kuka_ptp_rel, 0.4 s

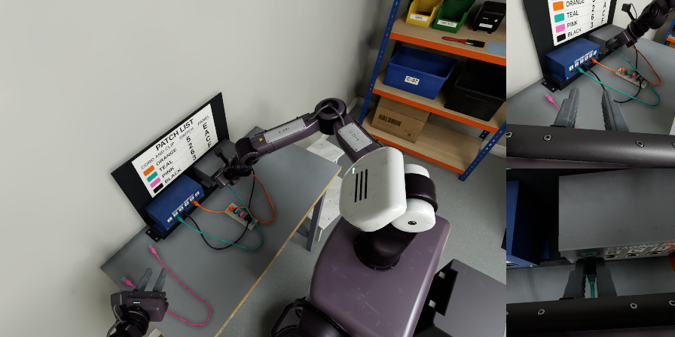R joints 95 35 -109 91 -51 -28 -39, 656 -150 72, 62 -1 -78, -1 -100 0, 13. L joints 65 102 -73 121 -18 32 -105, 481 266 231, 53 -75 -39, -82 -57 0, 30. Torso joints 728. Base. Camera 79 298 965, 43 -49 -76, -80 -60 -6

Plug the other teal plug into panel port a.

R: PTP_REL {A1 0.01, A2 0.10, A3 0.05, A4 0.25, A5 -0.05, A6 -0.21, A7 0.28}
R: GRIP(27.9)
L: PTP_REL {A1 0.03, A2 0.20, A3 -0.04, A4 0.17, A5 0.09, A6 0.03, A7 0.02}
SET_base({forward 0.0, left 0.0, turn_left -0.01})
